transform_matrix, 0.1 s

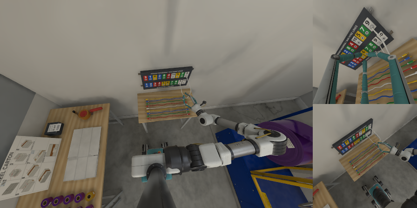R 539 -329 283, 94 30 -19, -13 -19 -97, 22, tips 0 -17 199, 15 8 199, -15 8 199. Base. Camera 41 -16 1137, 45 -3 -89, -9 -100 -1
matrix: 0.323 -0.133 0.937 0.539 -0.936 -0.188 0.297 -0.329 0.137 -0.973 -0.185 0.283; gripper: 0.022; thumb: 0.000 -0.017 0.199; index: 0.015 0.008 0.199; middle: -0.015 0.008 0.199
base: 0.000 0.000 0.000

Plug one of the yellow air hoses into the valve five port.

matrix: 0.453 -0.072 0.889 0.548 -0.862 -0.289 0.416 -0.274 0.227 -0.955 -0.193 0.253; gripper: 0.021; thumb: 0.000 -0.018 0.200; index: 0.015 0.009 0.200; middle: -0.015 0.009 0.200
